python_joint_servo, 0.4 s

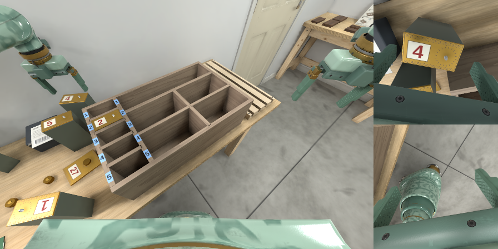R joints 107 72 -84 111 -127 129 6, 427 -372 284, 0 1 -100, -21 -98 -1, 110. L joints 101 54 -94 62 127 -109 51, 569 465 200, 0 -1 -100, 14 -99 1, 110. Torso joints 308. Base. Head 0 54. Camera 150 0 547, 58 0 -81, 0 -100 0
right.servo_j([1.875, 1.262, -1.462, 1.931, -2.223, 2.244, 0.099])
right.gripper.move(0.110)
left.servo_j([1.765, 0.942, -1.635, 1.080, 2.221, -1.895, 0.885])
left.gripper.move(0.110)
torso.move(0.308)
base.move(0.000, 0.000, 0.000)
head.move(0.000, 0.951)

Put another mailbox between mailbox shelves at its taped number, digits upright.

right.servo_j([1.874, 1.262, -1.462, 1.930, -2.223, 2.244, 0.098])
left.servo_j([1.707, 0.971, -1.631, 1.116, 2.173, -1.820, 0.866])
base.move(0.000, 0.000, -0.001)
